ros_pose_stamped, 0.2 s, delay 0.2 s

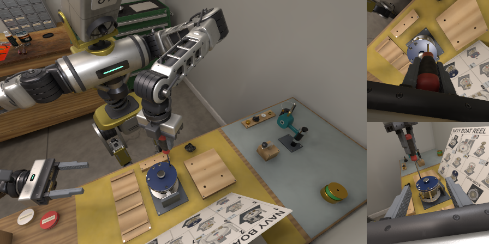R 366 -239 237, 44 88 -18, 89 -45 0, 66. L 424 2 254, 0 0 -100, 88 47 0, 29. Base. Camera 716 -120 692, -55 37 -75, 60 80 -5
right_pose: {position: {x: 0.3661, y: -0.2394, z: 0.2368}, orientation: {x: -0.652, y: -0.403, z: -0.547, w: 0.336}}
right_gripper: {position: 0.0657}
left_pose: {position: {x: 0.4245, y: 0.0018, z: 0.2544}, orientation: {x: 0.517, y: 0.856, z: 0.002, w: 0.000}}
left_gripper: {position: 0.0289}
base: {forward: 0.0000, left: 0.0000, turn_left: 0.000}

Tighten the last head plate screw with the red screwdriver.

right_pose: {position: {x: 0.3666, y: -0.2395, z: 0.2367}, orientation: {x: -0.652, y: -0.403, z: -0.547, w: 0.336}}
left_pose: {position: {x: 0.4230, y: 0.0019, z: 0.2503}, orientation: {x: 0.841, y: 0.540, z: 0.002, w: 0.000}}
left_gripper: {position: 0.0000}
